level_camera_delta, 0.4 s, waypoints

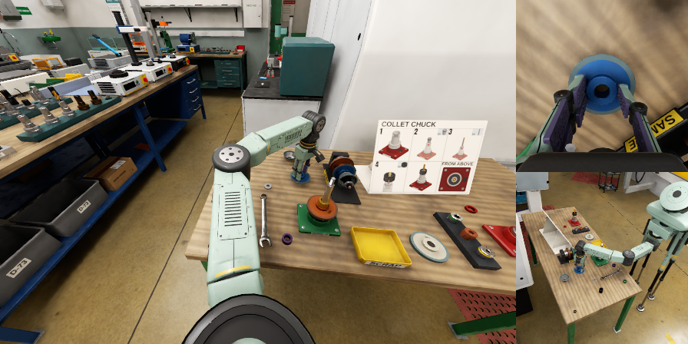R 197 521 588, -1 100 0, 81 0 58, 42. Base. Head -7 41. Camera 555, 0 66 75, 100 0 0

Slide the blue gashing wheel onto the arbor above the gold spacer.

R507370429500500500496 B500500500
